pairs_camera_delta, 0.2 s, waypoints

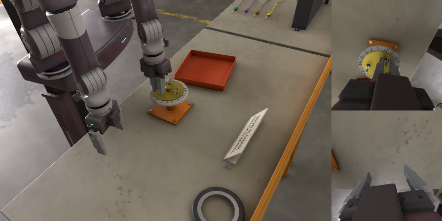R -168 83 854, 9 72 69, -40 66 -63, 94. L -25 -79 995, 10 72 69, -82 -34 47, 18. Base. Camera 750, -9 -72 -69

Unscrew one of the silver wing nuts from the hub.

R: position x=+0 y=+0 z=+0 | L: position x=+0 y=+0 z=+0 grip=-14 | base forward=+0 left=+0 turn_left=+0.0
